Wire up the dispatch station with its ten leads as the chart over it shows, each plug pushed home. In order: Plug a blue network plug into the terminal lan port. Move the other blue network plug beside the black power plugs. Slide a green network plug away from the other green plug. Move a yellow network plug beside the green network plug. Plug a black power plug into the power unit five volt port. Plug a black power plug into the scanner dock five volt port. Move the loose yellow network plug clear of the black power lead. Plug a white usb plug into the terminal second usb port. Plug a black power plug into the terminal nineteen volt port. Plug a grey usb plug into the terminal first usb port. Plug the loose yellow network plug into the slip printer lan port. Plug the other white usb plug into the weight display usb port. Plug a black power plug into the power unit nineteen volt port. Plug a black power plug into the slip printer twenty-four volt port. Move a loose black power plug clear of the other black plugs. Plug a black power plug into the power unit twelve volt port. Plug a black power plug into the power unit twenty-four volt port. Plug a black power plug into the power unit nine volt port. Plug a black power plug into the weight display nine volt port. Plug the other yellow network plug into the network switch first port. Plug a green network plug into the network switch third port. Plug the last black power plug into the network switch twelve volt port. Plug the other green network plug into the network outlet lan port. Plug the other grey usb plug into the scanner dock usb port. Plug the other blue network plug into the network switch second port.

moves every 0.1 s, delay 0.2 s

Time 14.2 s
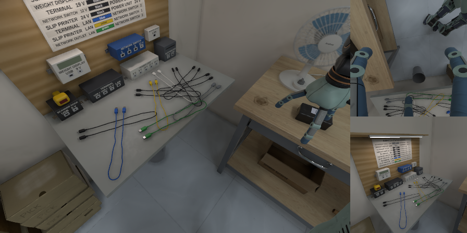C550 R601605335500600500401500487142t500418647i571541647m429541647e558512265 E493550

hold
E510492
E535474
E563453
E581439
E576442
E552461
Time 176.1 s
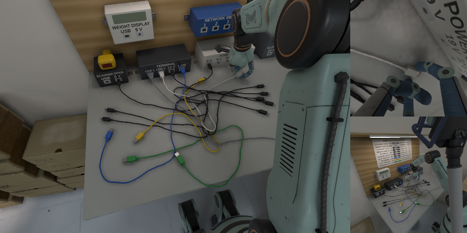C556 R568629392522597514583474549036t500529602i521512647m479512646e550531304 E485556

hold
R501500493
R502500485
R503500481
R502500482
R501500482
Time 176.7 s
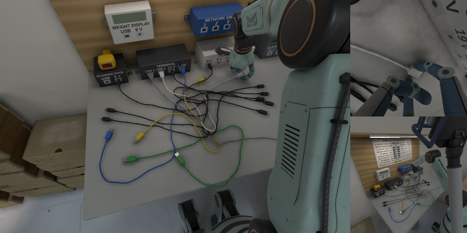C556 R568629389522596514583474549036t500528603i521512647m479512646e550529302 E485556

R500500482
R499500481
R499500484
R499500490
R500498497
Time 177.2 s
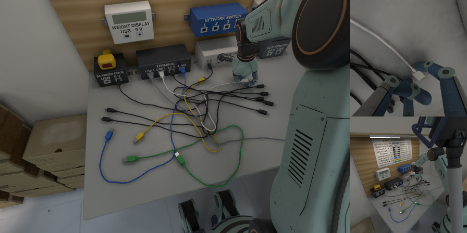C556 R569629379522596514583474549036t500529602i522512647m479512646e549524295 E485556

R500489499
R500479500
R500475500
R500476500
R500485500
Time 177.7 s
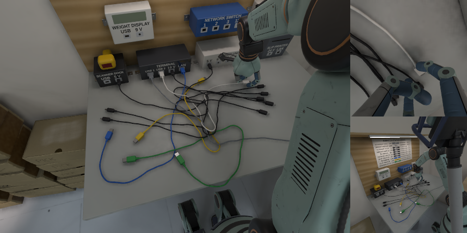C556 R569625376522596514583474549036t500529602i522512647m479512646e549521291 E485556

hold
hold
hold
R489498499501498499500
R476496498502497497500
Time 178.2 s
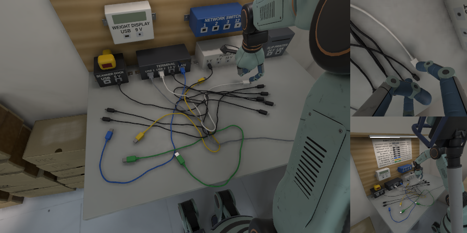C556 R569618376522597514583474549036t500529602i522512647m479512646e549520289 E485556

R463496497503497495500
R454497499504496494500
R448498503505494494500
R445501505505494494500
R448504508504495494500
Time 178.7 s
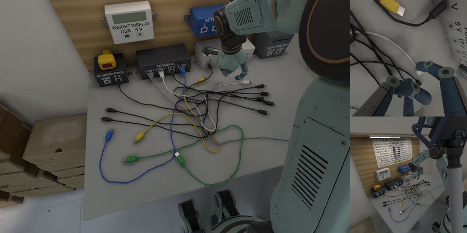C556 R551616376529594521577465553036t500528603i522512647m479512646e544518286 E485556

R453505510504496494500
R464505510503496496500
R476504507502497497500
R488503503
R496501501
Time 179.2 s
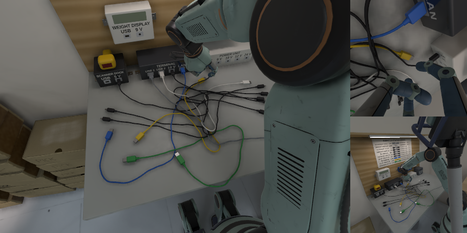C556 R528618380536589529569454556036t500529602i522512647m479512646e535522290 E485556

hold
hold
R500504503500495500500
R499507507501489500500
R498510510501485500500
